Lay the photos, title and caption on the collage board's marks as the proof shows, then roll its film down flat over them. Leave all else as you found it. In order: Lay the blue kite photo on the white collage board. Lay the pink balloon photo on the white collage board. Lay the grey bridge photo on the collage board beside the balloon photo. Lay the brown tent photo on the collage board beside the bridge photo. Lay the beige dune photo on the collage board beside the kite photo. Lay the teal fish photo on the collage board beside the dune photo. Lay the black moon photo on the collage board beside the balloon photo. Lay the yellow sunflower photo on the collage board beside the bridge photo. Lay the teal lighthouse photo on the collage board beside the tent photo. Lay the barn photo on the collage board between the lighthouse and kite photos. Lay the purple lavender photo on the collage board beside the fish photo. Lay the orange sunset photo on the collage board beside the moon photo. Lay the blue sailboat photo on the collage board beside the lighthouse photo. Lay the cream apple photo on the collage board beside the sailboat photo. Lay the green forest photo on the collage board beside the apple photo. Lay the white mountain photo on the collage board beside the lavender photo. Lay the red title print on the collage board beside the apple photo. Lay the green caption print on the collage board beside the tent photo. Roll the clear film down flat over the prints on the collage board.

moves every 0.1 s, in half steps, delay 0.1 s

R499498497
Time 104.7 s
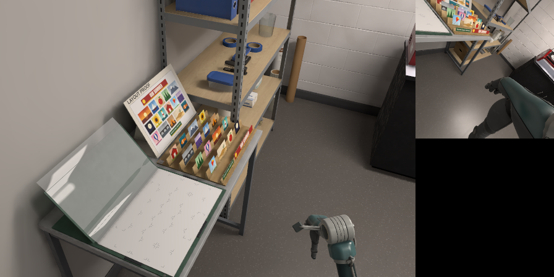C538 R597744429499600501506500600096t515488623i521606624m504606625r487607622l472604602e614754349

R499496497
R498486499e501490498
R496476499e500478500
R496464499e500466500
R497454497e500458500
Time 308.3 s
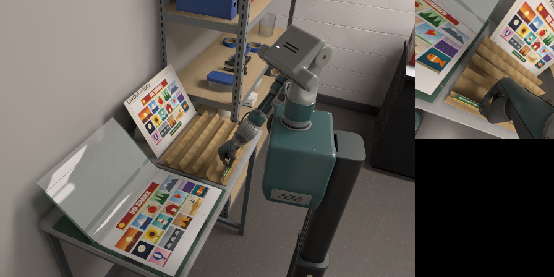C538 R534757533517598492417519552000t515542623i517553625m507544569r490540561l479539556e598650559

R459474418496500492500m500500497l500500498
R450494406497500491500m500500497r500501498l500501498
R446504401497500489500
R448502399495500488500
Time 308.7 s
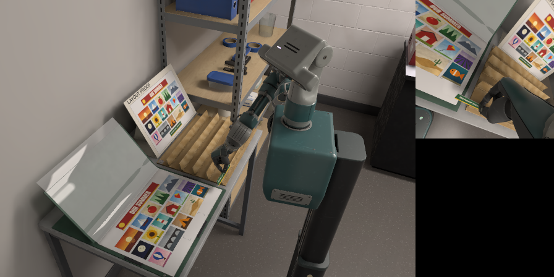C538 R525753514524597490418526551000t515542623i516554625m507544565r490541559l479540553e579657562

R451500398495500490500i501495498m500501499r500501499l500501499
R455498399497502491500
R455496397497502491500e374542468
R454496397495500490500e378536456
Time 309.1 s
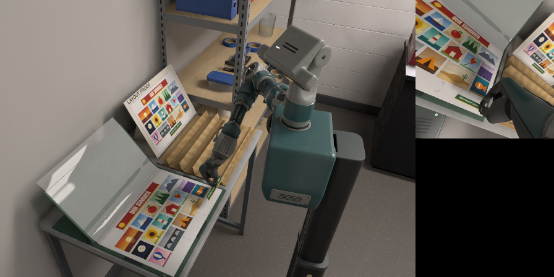C538 R516752496530595487421532551000t515542623i517553625m507545564r490542558l478541552e558665560

R453496399495500490500e386532449
R453496399495500490500e393530440
R455494397495500490500e400528432
R456498402497500491500e411526429
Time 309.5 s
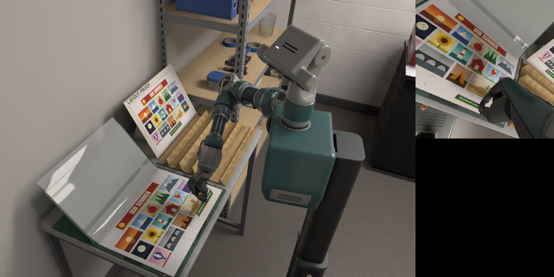C538 R506752475537591484423540550000t515542623i517553625m507545564r490542558l478541552e533673549

R464514417496500492500e434528437
R474532437497500495500
R488544465
R496546486498500499500
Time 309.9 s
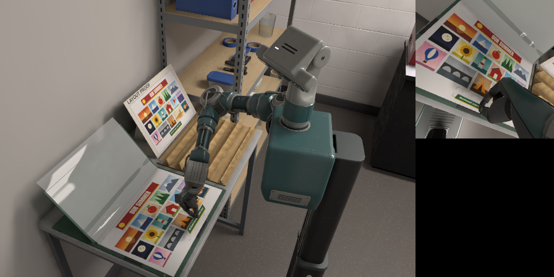C538 R499756460542589482426545549000t515542623i517553625m507545564r490542558l478541552e518679535

R501530498
R503512499
hold
hold
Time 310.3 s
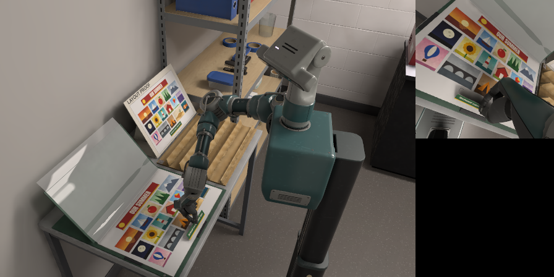C538 R499761459542589481426546549000t515542623i517553625m507545564r490542558l478541552e518683533

R498502499
R497504503500498500500
R499504504t502505499
hold
R501500498
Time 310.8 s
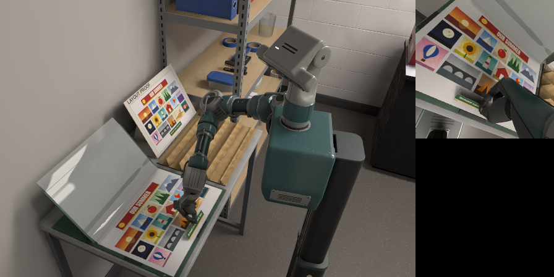C538 R499762460542589481425546548000t515542624i517553625m507545564r490542558l478541552e518683533

hold
hold
hold
Rt501503499i500498499
Rt500499500i500499500
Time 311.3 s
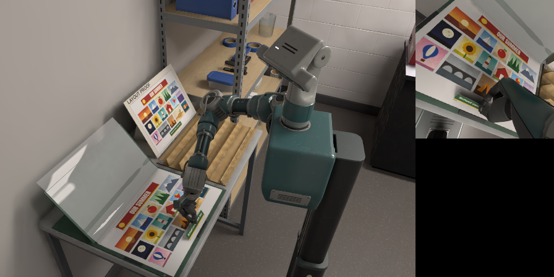C538 R499762460542589481425546548000t516542624i517553625m507545564r490542558l478541552e518683533

Ri500501500
Rt500498500i500501500
Rt500498500i500502500
Rt500497500i499503500
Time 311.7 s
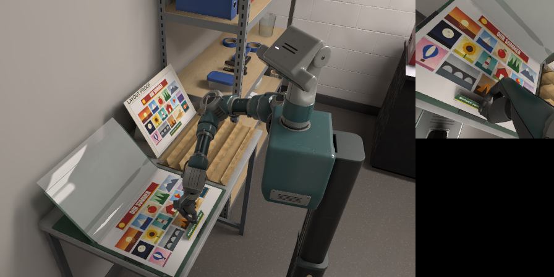C538 R499762460542589481425546548000t515540624i517555625m507545564r490542558l478541552e518683533

Rt500494500i499505500m500500502r500500502l500499502
Rm500501504l500500503
Rt500496500m499500505r500499506l500499504
Rt500498500m499499507
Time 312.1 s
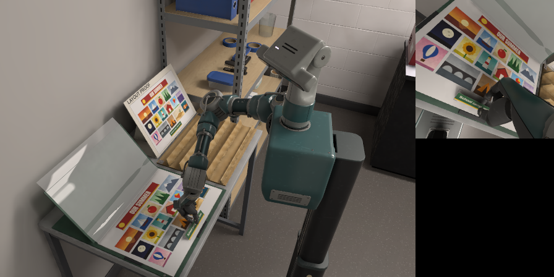C538 R499762460542589481425546548003t515534624i516560625m507545568r490541560l478541555e518683533

R486492506504500508500m500498505r500499505l500500503
R456482519509498518500i500501500m500499504l500500502
R440462525512500523500m500500502e489468507
R445442522510500522500r500500501l501499502e489458509
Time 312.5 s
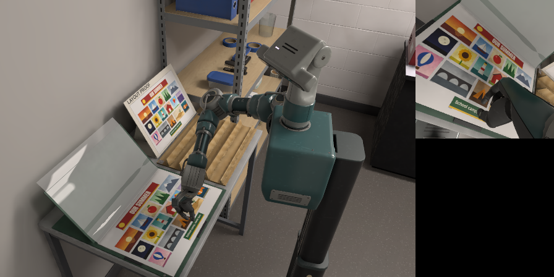C538 R492759463535592485422538549003t515534624i516561625m506543573r490540565l478540558e518681534

R457430516508500520500e492458512
R468430513509500518500e494466511
R481446506506500513500e495472509
R491472501
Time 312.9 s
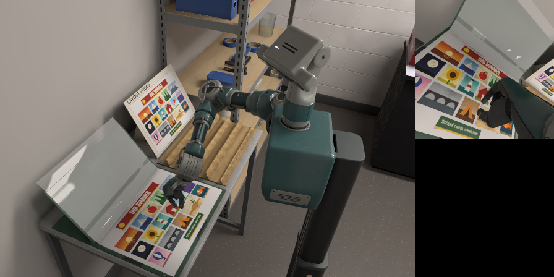C538 R483746467522597491418524551004t515533624i516561625m506544574r490540566l479539559e516673536

hold
hold
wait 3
R503502497
hold
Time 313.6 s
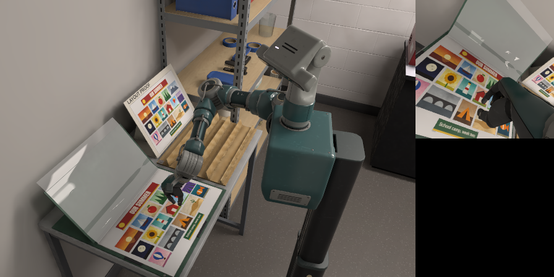C538 R483744467522597491417523551004t515533624i516561625m506544574r490540566l479539559e515671536

hold
hold
R481490506501500503500t500492500i499507500
R457478516501500504500t500489500i499510500
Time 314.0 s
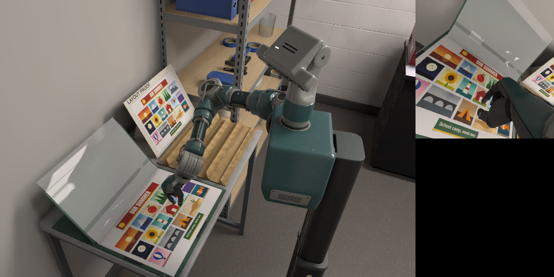C538 R483744467522597491417523551004t515533624i516561625m506544574r490540566l479539559e515672536

R432466528503500505500
R417460534504502506500e496466507
R408456538504502508500e492462504
R408456538503502509500e493468502
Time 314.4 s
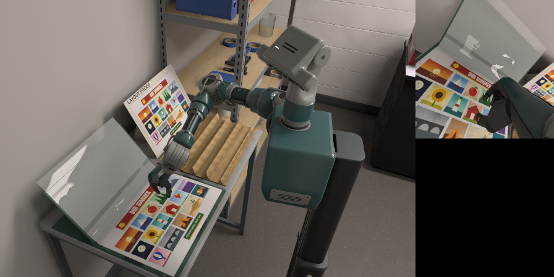C538 R468738473518598493417519552019t515523624i515571625m506544574r490540566l479539559e515667537

R410456538e490472497
R410456538504500508500e489474494
R408456538503500509500e488478492
R408456538503502509500e487480489
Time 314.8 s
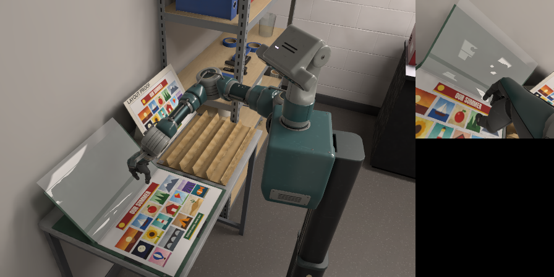C538 R448729482513599495416514553020t515523624i515571625m506544574r490540566l479539559e513660537

R408456538504502508500e482480484
R408454538504500508500e481480481
R411456536504500508500e476482476
R410456538503502509500e474486471
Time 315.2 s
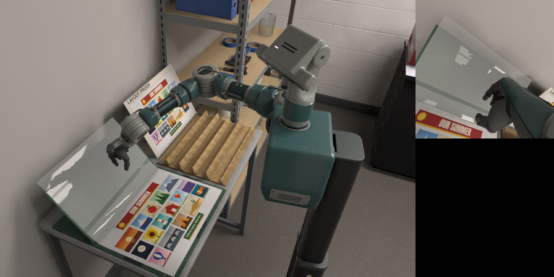C538 R428720490508600497416509554020t515523624i515571625m506544574r490540566l479539559e509656533

R411456536503502509500e471486465
R410456538503502509500e471488461
R410458538506502508500e464492448
R408462538504500508500e465494440
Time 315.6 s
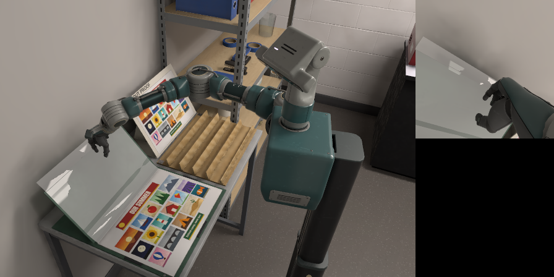C538 R409711499503600498417503555020t515523624i515571625m506544574r490540566l479539559e503653526

R416482534502500507500
R424502532
R449526521
R479550508
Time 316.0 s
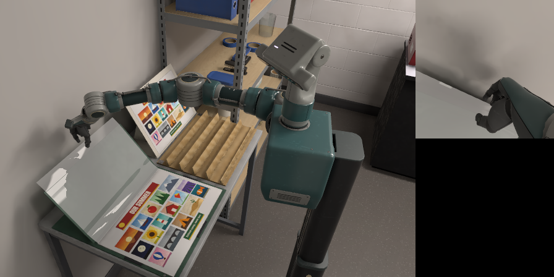C538 R391708506500600499417501555020t515523624i515571625m506544574r490540566l479539559e496653513

R500558500
R509548497
R510528495502500501500
hold
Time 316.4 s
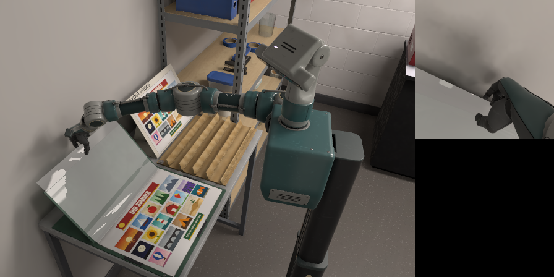C538 R390719507500600500417500555020t515522624i515571625m506544574r490540566l479539559e494659507

hold
hold
R503500497
hold
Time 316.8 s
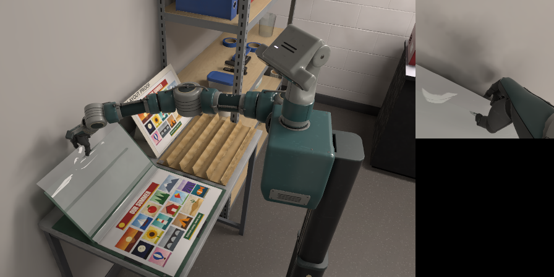C538 R391719507500600500417500555020t515522624i515571625m506544574r490540566l479539559e494660507

Rt500500501
hold
hold
hold
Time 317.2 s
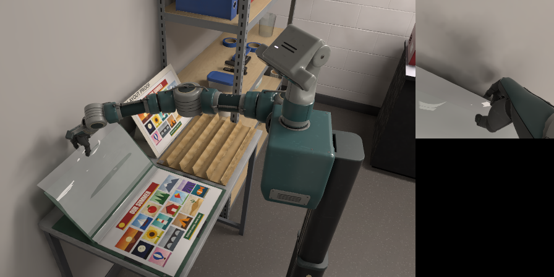C538 R391719507500600500417500555021t515521625i515571625m506544574r490540566l479539559e494660507

Rt500502500
Rt500507499i500497500
R508496496t500508499i500496500
R512494495
R512492495i500496500
R513490494t500504500i500496500
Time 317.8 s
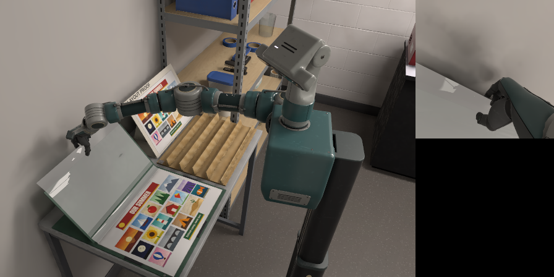C538 R391719506500600500416500555014t515527624i515568625m506544574r490540566l479539559e495659509

R513486492t500503500i500496500
R516486490t500503500i500496500
R517488493t500504500i500496500
R516488490i500496500
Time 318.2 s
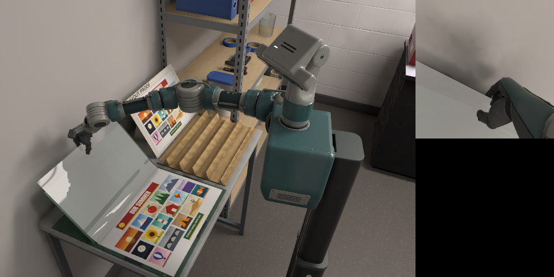C538 R394717506500600500417500555008t515531624i515564625m506544574r490540566l479539559e496658512

R515488492t500504500i500496500e501488509
R516488490t500504500i500496500
R516488490t500504500i501495500
R518488491t500504500i501495500
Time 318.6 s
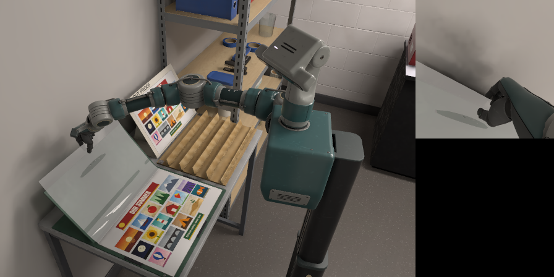C538 R396715504500600500417500555001t515535624i516559625m506544574r490540566l479539559e497656516

R520486492t500504500i501495500
R523486488t500504500i500495500
R528484486t500504500i500495500
R533482481t500505500i501494499
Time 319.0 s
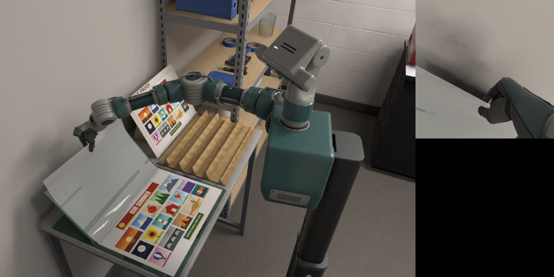C538 R400713503500600500417499555000t515539624i516554626m506544574r490540566l479539559e499654519

R542478480t500507500i501493498
R542478480t500505499i500496499
R527484488t501506498i501494498m500500499r500500499l500500499
Rt501508497i501492497m500500498r500500498l500500498
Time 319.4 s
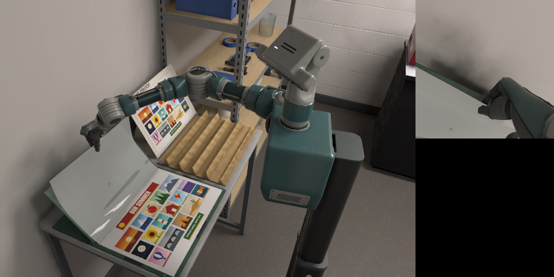C538 R407709500499600501417499555000t514539626i516553626m506544574r490540566l479539559e503652525

Rm500500497r500500497
Rt501509498
Rl500500499
Rm500500499
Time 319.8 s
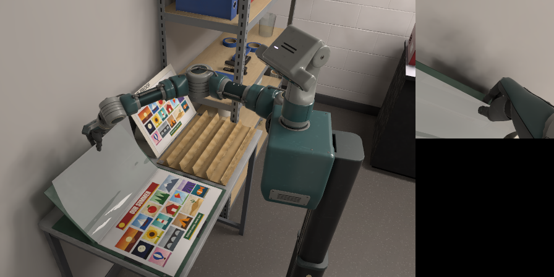C538 R408708499500600500417500555000t514539626i516554626m506544571r491540563l479539557e503652526

R503498497
hold
hold
hold
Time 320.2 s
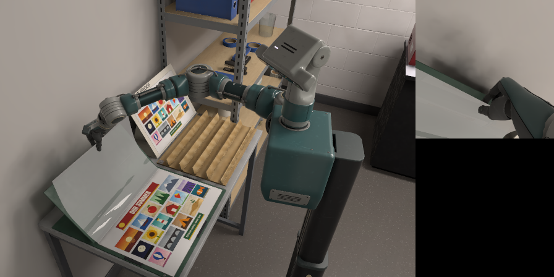C538 R408708499500600500417500555000t514540626i516554626m506544570r491540563l479540557e503652526

hold
hold
hold
hold
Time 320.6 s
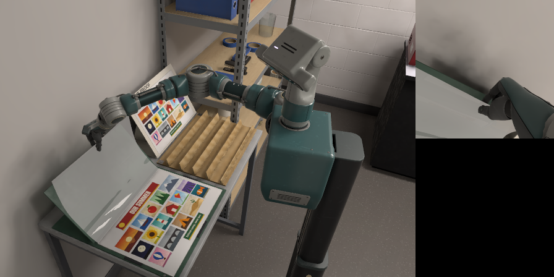C538 R408708499500600500417500555000t514540626i516554626m506544570r491540563l479540557e503652526

hold
Re499516497
R501500496e499538496
Re504558495
R503500497e503564490
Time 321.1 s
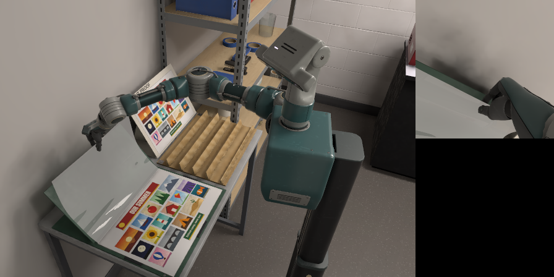C538 R408708499500600500417500555000t514540626i516554626m506544570r491540563l479540557e503655526

R503500497e502562486
Re502560482
Re501558477
Re502558473
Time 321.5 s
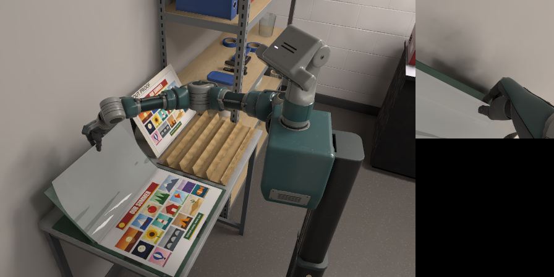C538 R408708499500600500417500555000t514540626i516554626m506544570r491540563l479540557e504670523

Re501554471
Re500552466
Re500550462
R502498494e500548456
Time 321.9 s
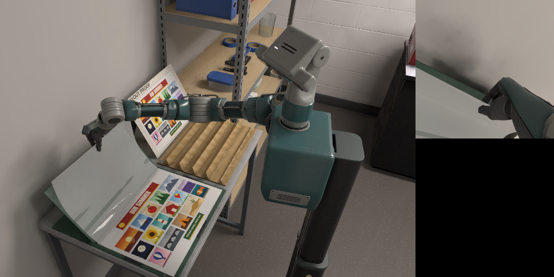C538 R408708499500600500417500555000t514540626i516554626m506544570r491540563l479540557e504679518

Re498544453
Re499540451
Re498536449
R503500497e499534445
